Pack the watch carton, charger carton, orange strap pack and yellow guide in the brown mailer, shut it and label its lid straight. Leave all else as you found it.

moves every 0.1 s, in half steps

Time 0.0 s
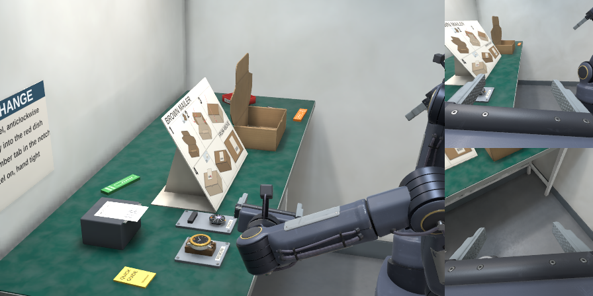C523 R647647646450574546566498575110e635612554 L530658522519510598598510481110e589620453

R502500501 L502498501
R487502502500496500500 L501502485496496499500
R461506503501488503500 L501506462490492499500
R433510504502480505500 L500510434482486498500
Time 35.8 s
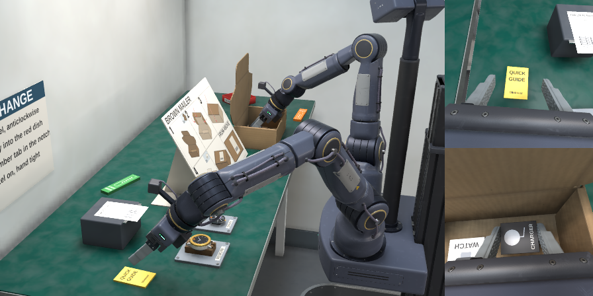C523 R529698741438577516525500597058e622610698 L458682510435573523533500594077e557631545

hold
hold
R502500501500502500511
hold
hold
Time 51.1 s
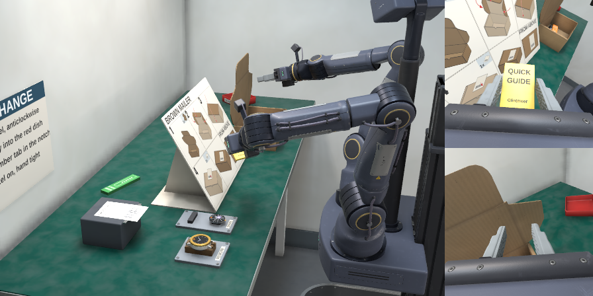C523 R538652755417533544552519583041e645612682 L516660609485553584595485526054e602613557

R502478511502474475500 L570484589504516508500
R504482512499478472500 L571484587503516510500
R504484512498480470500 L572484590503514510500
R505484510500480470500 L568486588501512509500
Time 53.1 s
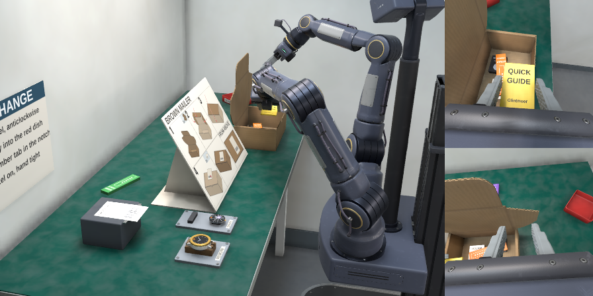C523 R540644761431571517524500597041e632610693 L543668715514567572598501479054e554623597

L472528585489508500500
L478522568491506501500
L485514541
L494506517
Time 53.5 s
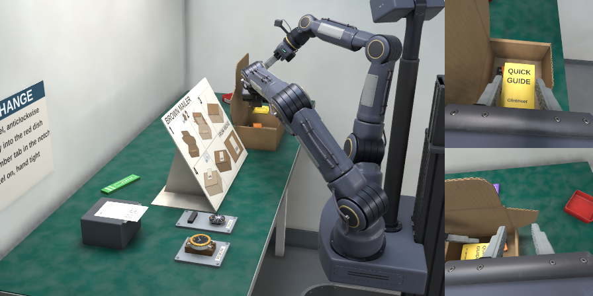C523 R540644761431571517524500597041e632610693 L538673730517572567597500475054e550631616

L499500502500500500500
hold
L501498498
hold
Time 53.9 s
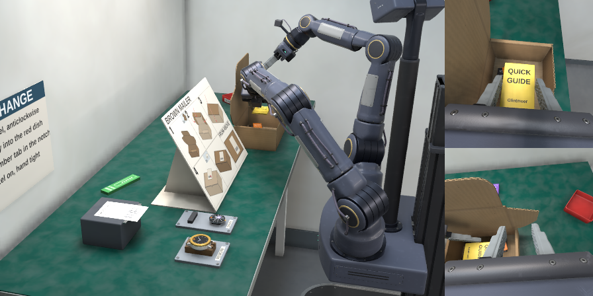C523 R540644761431571517524500597041e632610693 L538673731518573567597500475054e550632617

hold
R501498496
R502498494 L500498494
hold
L501498496
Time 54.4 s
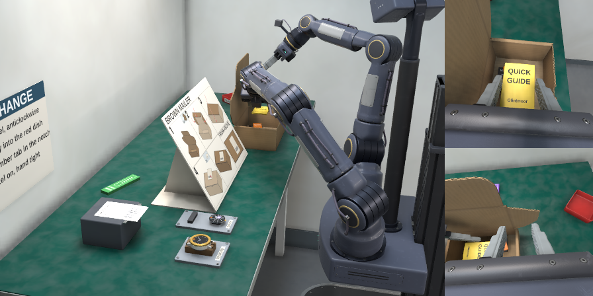C523 R540644761431571517524500597041e632610692 L537673730517572567597500475054e550632616

hold
hold
L501524496
L501550496
R501498496 L499566496
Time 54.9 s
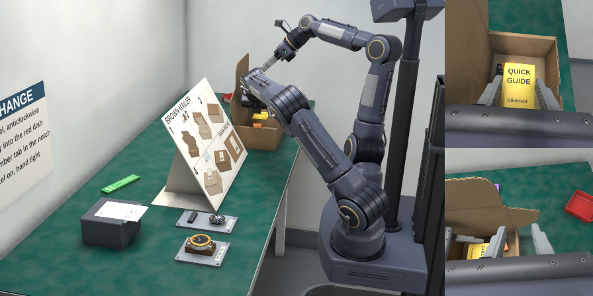C523 R540644761431571517524500597041e632610692 L538680730517572567597500475054e549632616

L499562497
L499552497
L501534498
L501516496
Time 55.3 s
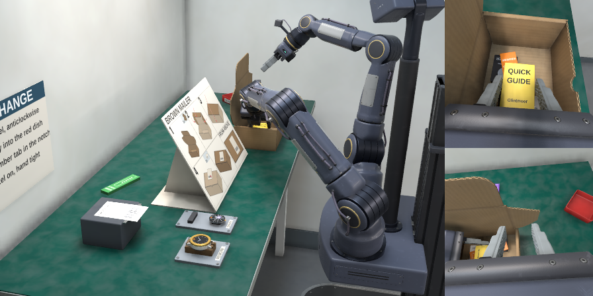C523 R540644761431571517524500597041e632610692 L537690730518572567597500475054e546635616

hold
hold
hold
L501498498500500500510
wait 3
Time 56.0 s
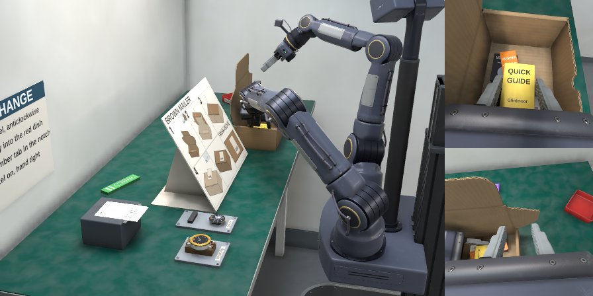C523 R540644761431571517524500597041e632610692 L537691730518573567597500475055e546635616

hold
hold
L501482498
L501456498e504494495
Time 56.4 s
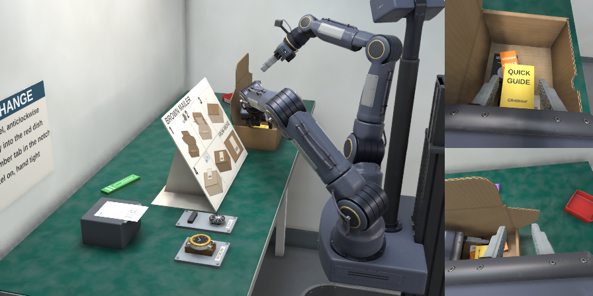C523 R540644761431571517524500597041e632610692 L537690730518573567597500475064e546634616

L505428493e510486489
L506412483502498501500
L516424461502494501500
L529466425502488501500
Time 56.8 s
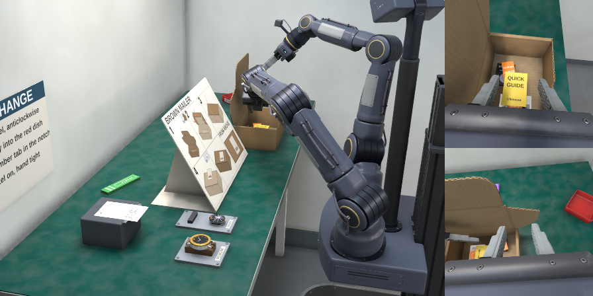C523 R540644761431571517524500597041e632610692 L539674727516572567597500477064e550629611

L535496398504484501500
L533506389504482501500
L521504388503484503500
L506498389503488503500
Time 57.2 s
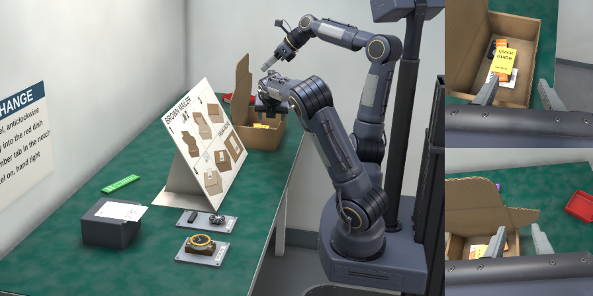C523 R540644761431571517524500597041e632610692 L545674705506570571599502489064e560618588

L487490389501492503500
L467482390501496503500
L455476399501498503500
L448472401
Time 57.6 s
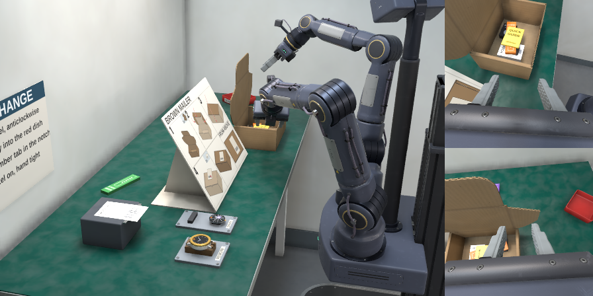C523 R540644761431571517524500597041e632610692 L540671682501569572600505494064e570615569

L446470402500500500500
L443468403500498500500
L445466404499496497500
L445466404497494497500
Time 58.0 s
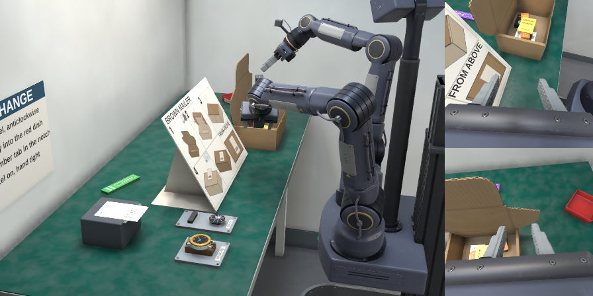C523 R540644761431571517524500597041e632610692 L528665661500569573600504496064e579615560

L444466406497494497500
L444466408498494495500
L449468416498494495500
L460474433497496497500
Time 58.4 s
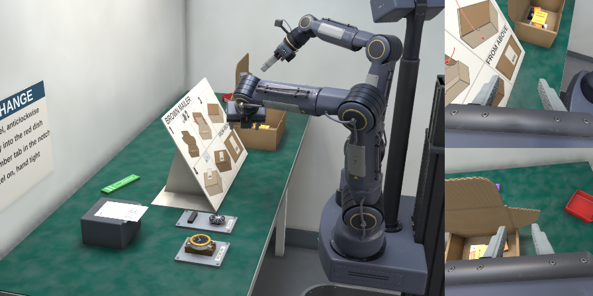C523 R540644761431571517524500597041e632610692 L517658642499570571600501501064e584614558

L476482455
L490492480
L499498496500498500500
hold
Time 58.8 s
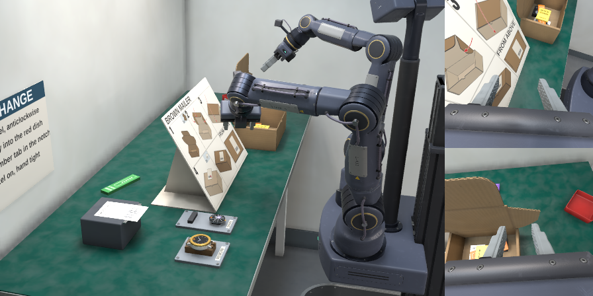C523 R540644761431571517524500597041e632610692 L514656636498571571600500502064e584615557

L500498500500500500500
hold
hold
B499498500
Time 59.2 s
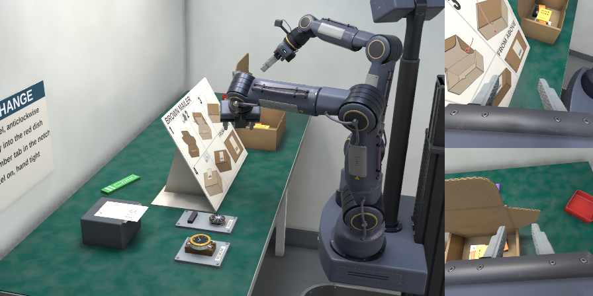C523 R540644761431571517524500597041e632610692 L514656636498571571600500502064e584615557

B497490500
B493479499
L505498504 B489469499
B485459499
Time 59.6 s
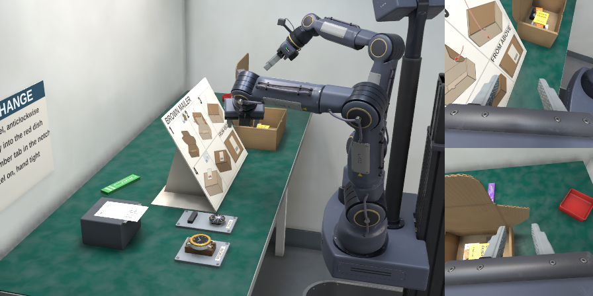C523 R545644767432571517524500597041e636610699 L518656643499571571600500502064e588615564

B482451499
B480444499
B479440499
B477437499
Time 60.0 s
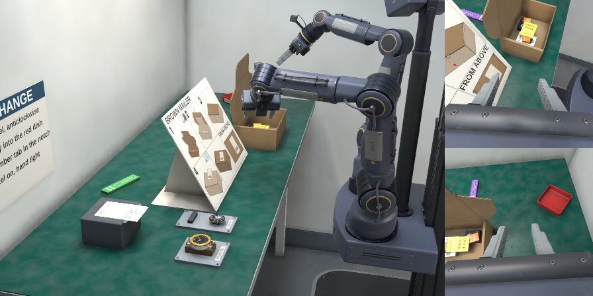C523 R559644788432571517524500597041e650610719 L532656664499571571600500502064e601615585

B476435498
B477438498
B479440499
B481446499
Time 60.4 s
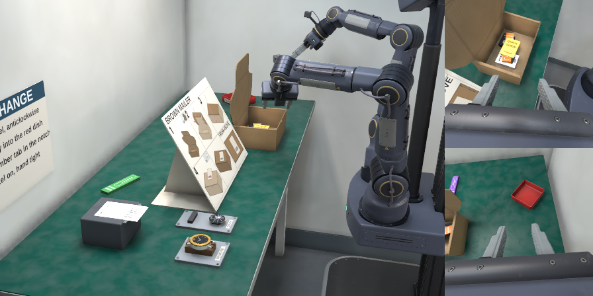C523 R575644812432571517525500597041e666610743 L548656688499571571600500501064e617615608

B484454499
B486462499
B490471499
B494483499
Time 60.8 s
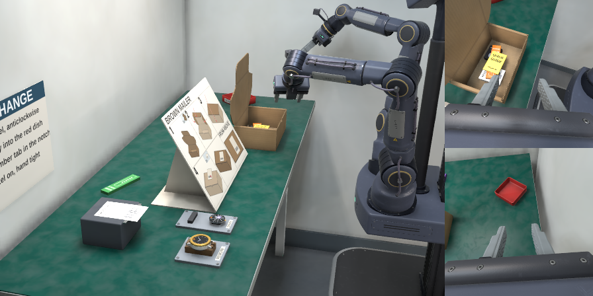C523 R586644827432571517525500597041e676610757 L558656703499571571600500501064e626615623

B497493500
hold
hold
hold
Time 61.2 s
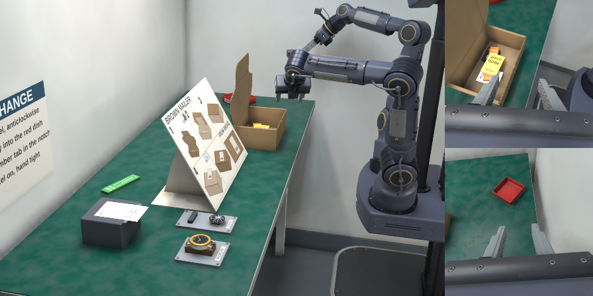C523 R586644828432571518525500597041e677610759 L559656704499571571600500501064e627615624

hold
hold
hold
R503494499 L503496499
R503486499e500486500 L503486499e500486500
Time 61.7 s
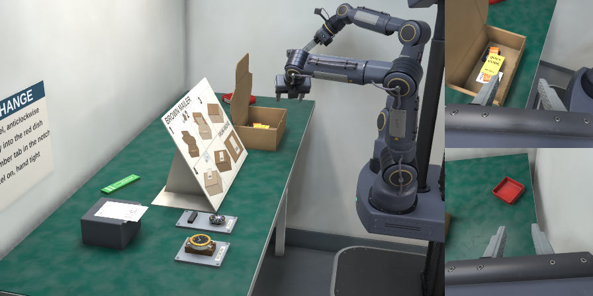C523 R586644828432571518525500597041e677610759 L559656704499571571600500501064e627615624

R503472499e500472500 L503472499e500472500
R501458498e500460500 L501458498e500460500
R501450498e499458502 L501450498e500458500
R503446499e499456502 L502446501e500456500
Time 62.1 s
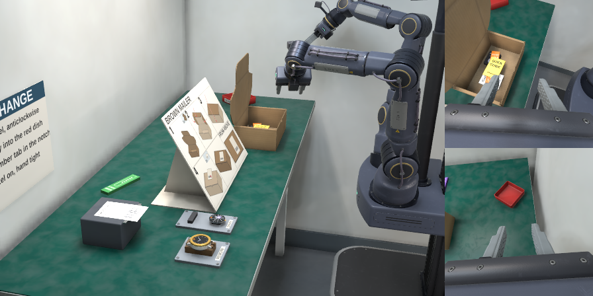C523 R586635828432571518525500597041e677603759 L559648704499571571600500501064e628607624

R503450499e499458502 L502450501e500458500
R503456499e500458500 L503456499e500458500
R503460499e500458500 L503460499e500458500
R501458498e500456500 L503458499e500456500
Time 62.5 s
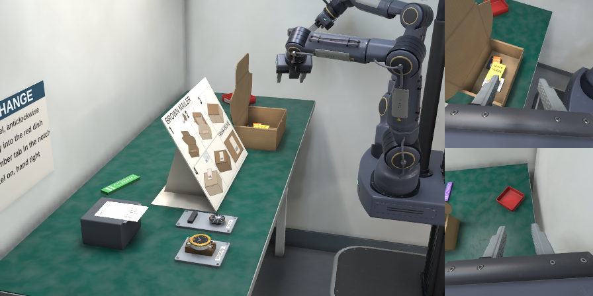C523 R586626828432571518525500597041e677594759 L559638704499571571600500501064e627598624

R501454498e500458500 L503456499e500458500
R503454499e500458500 L501456498e500458500
R502456501e500456500 L501456498e500458500
R503460499e500458500 L503460499e500458500
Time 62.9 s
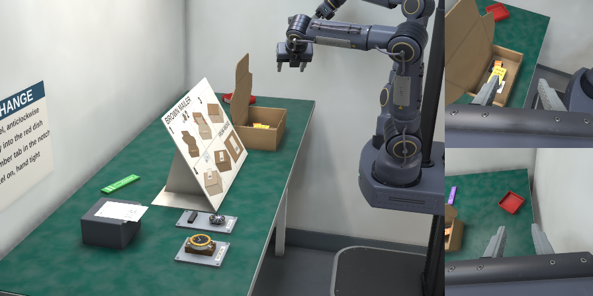C523 R586617828432571518525500597041e677585759 L559629704499571571600500501064e627589624

R503458499e500458500 L503458499e500458500
R503456499e500458500 L503456499e500458500
R503460499e500458500 L503460499e500458500
R503472499e501460498 L503472499e500460500
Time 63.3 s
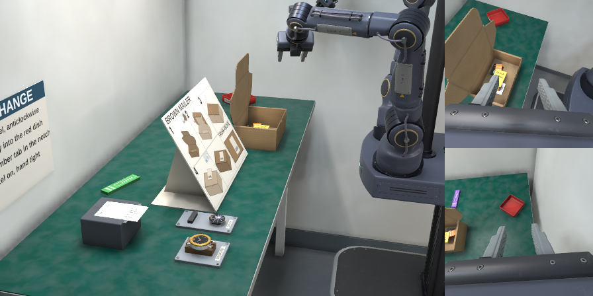C523 R586608828432571518525500597041e677576759 L559621704499571571600500501064e627580624

R503484499e501474498 L503484499e500474500
L501494498
hold
hold
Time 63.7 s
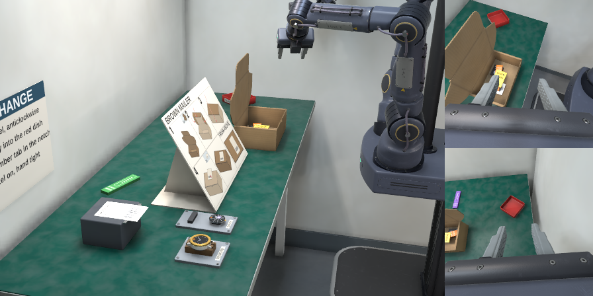C523 R586607828432571518525500597041e677572759 L559619704499571571600500501064e627577624

hold
R501512479502492505494 L484510492501502503471
R500528460505484510500 L461524484503502503500
R499544438505478515500 L437536473505502504500
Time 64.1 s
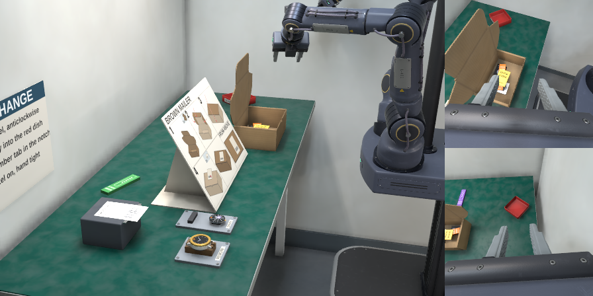C523 R586611823427567514517499598035e679572756 L553622702499570572600501500059e625578625

R499554425507472517500 L424544469505504504500
R497558425508470518500 L421548465506504502500
R495560430507468517500 L421548465506504502500
R488562438505466515500 L421548461506504502500
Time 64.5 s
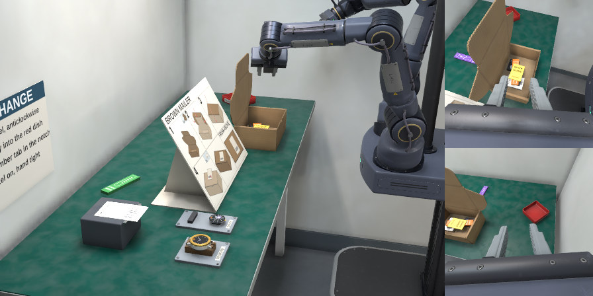C523 R585624807418557499496495600035e685573751 L536632694500567574600503497035e611582625

R481560451505464510500 L423548460504504499500
R474560461504464508500 L423550460505504498500
R468558471502464505500 L426550463505504498500
R464558481501462503500 L432558476505504498500
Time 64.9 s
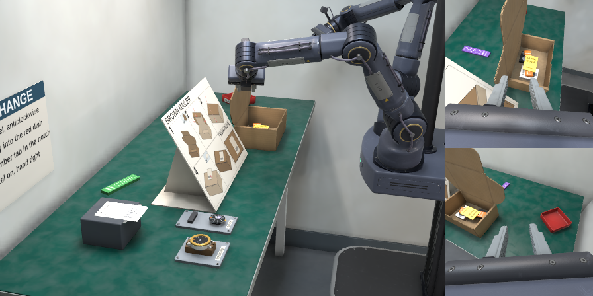C523 R579636800418553479470492595035e683574763 L520643686504564577600502493035e595591625

R460554486500462500500 L441564492506506496500
R457552489500464500500 L458560504
R452548485501464498500 L473546510503504499500
R449540482501464498500 L490522509
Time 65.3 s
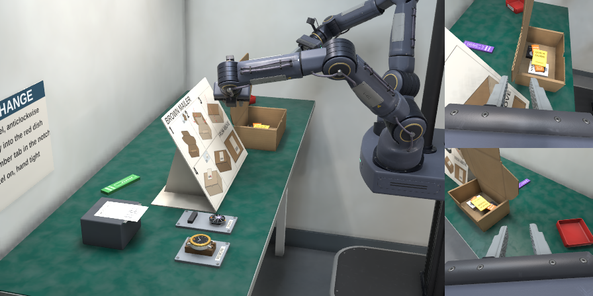C523 R569648797427554458446492584035e671578782 L511655687508562578599500490035e582602626

R445534476501464496500
R437528469502464494500
R432520463500464494500
R426512459501464492500
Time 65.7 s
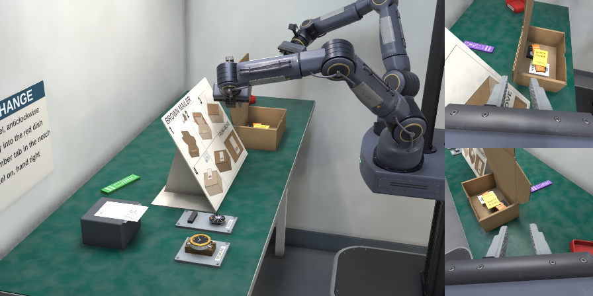C523 R555653790443556440425495566035e656586795 L511655687508562578599500490035e582602626

R423508455501466492500
R419504452503466491500
R425504454503466491500
R439502461501472492500
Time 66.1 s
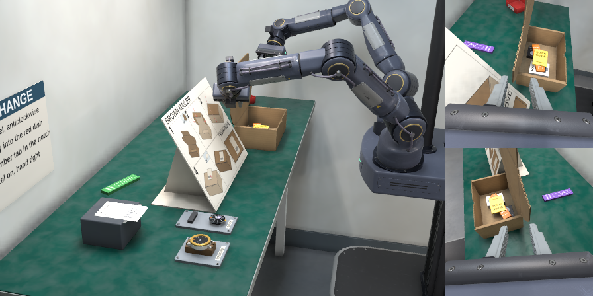C523 R539655780464561429411499545035e635597800 L511655687508562578599500490035e582602626

R456502474499482496500
R478500486501490498500
hold
hold
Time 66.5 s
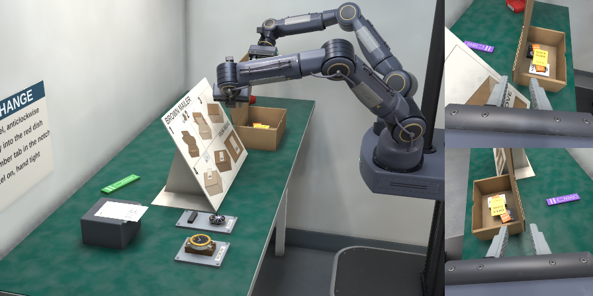C523 R534655777470562427408501539035e626602800 L511655687508562578599500490035e582602626

R502498501
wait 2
R502498501 L502498501
R501498503 L504498501
hold
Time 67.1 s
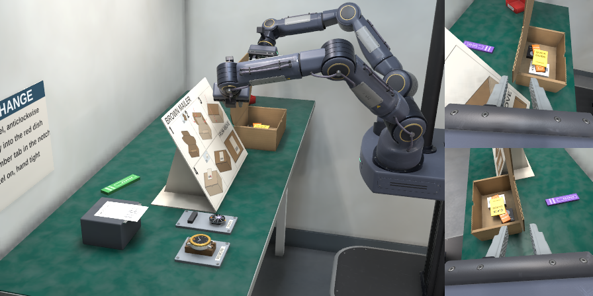C523 R534655778470562427408501539035e626602800 L511655687508562578599500490035e582602626

L502500501
hold
hold
R497510484499502502500e498506506 L505510517
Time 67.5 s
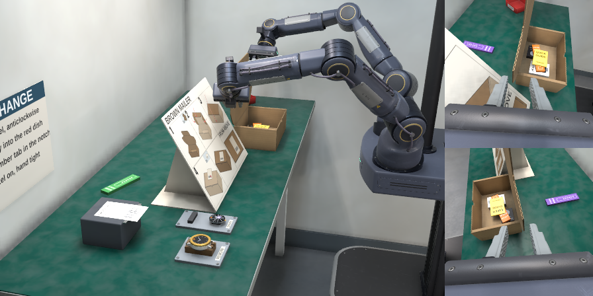C523 R534655778470562427408501539035e626602800 L511656688508562578599500490035e582602626

R492524469 L508524532500498500500
R489530464 L511530540500490500500
R488528464 L514528537500482500500
R489526466 L514524533500482500500
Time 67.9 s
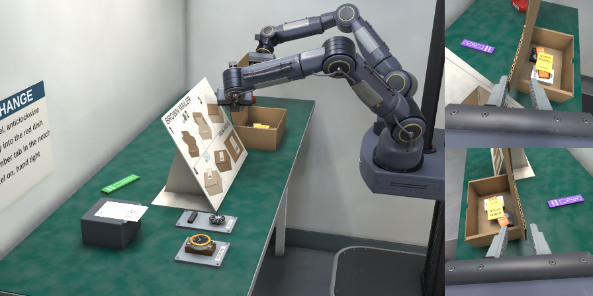C523 R531662770469561427408500540035e625604800 L513662696502562579600500498035e583601627

R490524469 L511522529500484500500
R494514481 L506514519500490500500
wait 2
R502498501
hold
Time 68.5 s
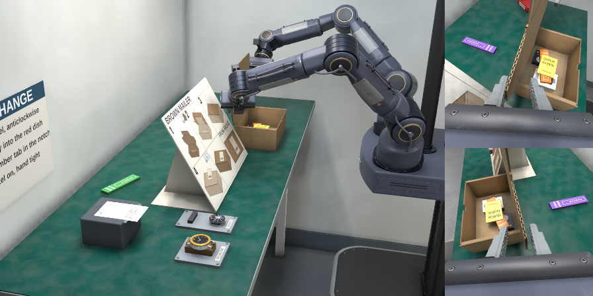C523 R530664767469561427408500540035e623604799 L514665699497562579600499504035e584599628

R502498501500500500465 L503498499500500500464
hold
hold
hold
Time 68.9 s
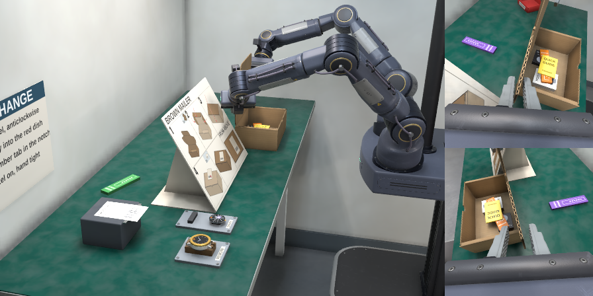C523 R530664767469561427408501540025e623604799 L514665699497562579600499504006e584599628

hold
hold
hold
R501498498
R503498497500504500500 L503498499501496503500
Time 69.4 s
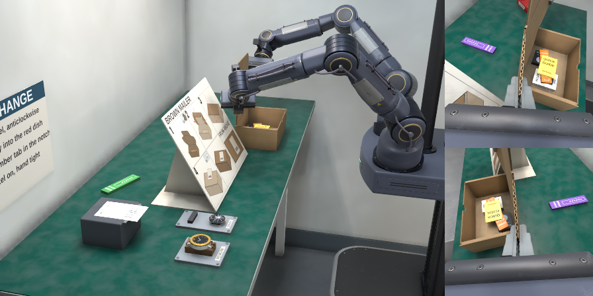C523 R530664767469561427408501540002e623605799 L514664699498562579600499504002e584599628

R506498496500516500500 L504498499501484503500
R508498494500528500500 L508498501500474500500
R511498493500534500500 L510498501500470500500
R512498491500534500500 L510498501500470500500
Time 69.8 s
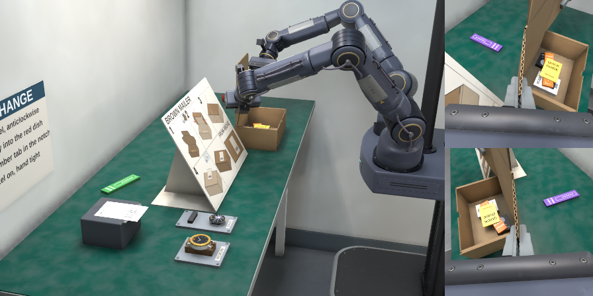C523 R531664766457561434416500555002e629599798 L515664699485562577598500519002e590595627

R510498491501532498500 L512498502500470500500
R510498491501532498500 L512498502500470500500
R509498493500532500500 L511498504500472500500
R509498493500532500500 L511498506500472500500
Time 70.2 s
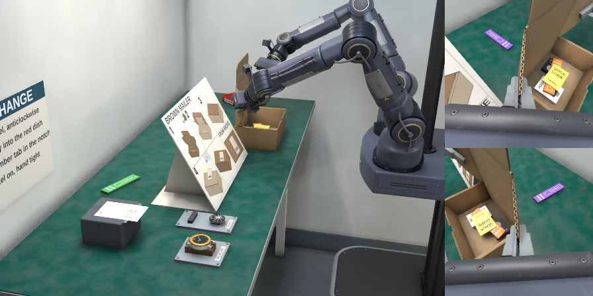C523 R533664765442561446432500573002e637592795 L517664700469562572592500540002e596589627

R508498490500532500500 L511500504500472500500
R508498490500532500500 L511498504499472502500
R508498488501532503500 L513500505501472503500
R508500488501532503500 L513500507501472504500
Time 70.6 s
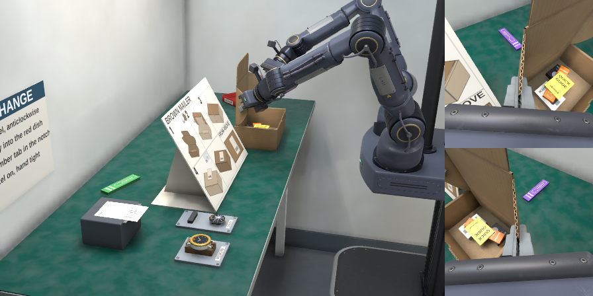C523 R534664763430561461451499587002e642587791 L519664701453561564581501558002e602586628

R508500488501532503500 L513500507502472505500
R508500488501530504500 L513500507502472505500
R508502488501530504500 L513500507502472505500
R506502489499530504500 L510500508503472503500
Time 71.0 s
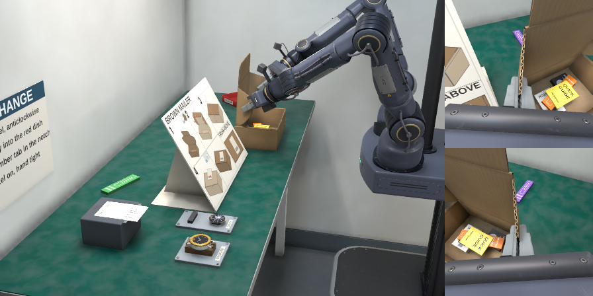C523 R536664761421558479473497596002e644585788 L521665702438558553566502575002e604585627

R507500487499532504500 L510500508503472503500e495498513
R507500487499532504500 L510500508502474505500
R504502489499532504500 L510502508502474505500
R504504489498530506500 L510502508504474506500
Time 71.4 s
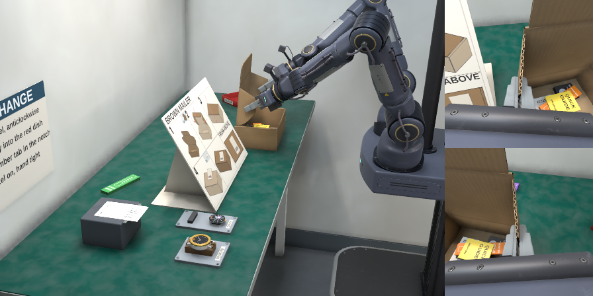C523 R537665759417555499497498600002e642584785 L523665703427556540549502587002e602584630

R507504487499530508500 L510504508506472508500
R507504487500530513500e462506482 L512504508507472511500
R507504487500530513500e457508478 L512506508509472512500
R508506488501526515500 L511508506508476513500
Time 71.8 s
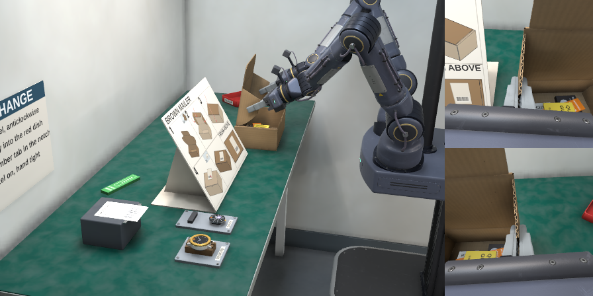C523 R538666756414548518520499598002e634585781 L524666705416548525529501596002e597586635

R512510491503516520500 L515510501508486520500
R515512495506504524500 L514514497508496526500
R514514497508500526500 L515516495507500528500
R514516497509500529500 L517518495508500531500
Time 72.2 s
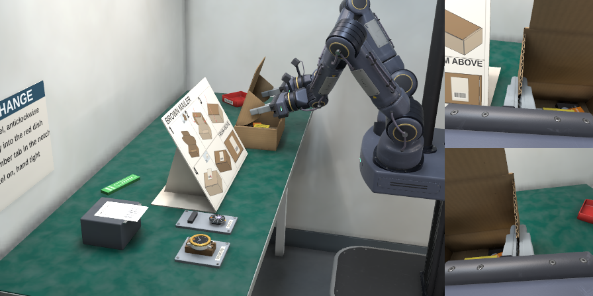C523 R540668755408531525527501596002e624590780 L527668705408531522523500597002e588592640

R514516497511500529500 L517518495508500531500
R514516497509500529500 L516518497508500531500
R512514496506500524500 L514516497506500524500
R508510496505500517500 L511512498504502518500
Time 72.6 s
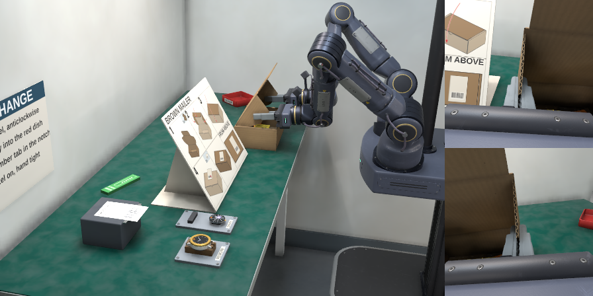C523 R543672755404509526527502596002e611601779 L529672704403509523523499597002e577603646

R505504498504500508500 L507508498503502510500
hold
hold
R501498498501500498540
R501498498501500498540
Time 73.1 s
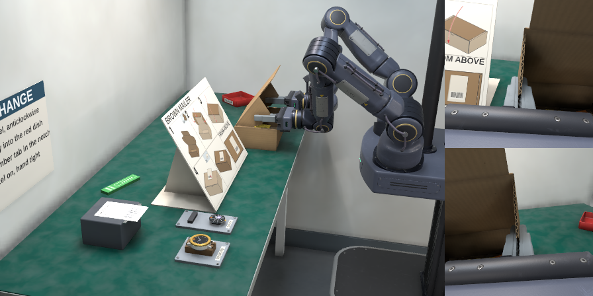C523 R543672754404504526527501596002e608603779 L530672704403505524523499597002e575605647

R501500498501500498540
R500500500501500498540
R500498500501500498540
R502498501500500500537
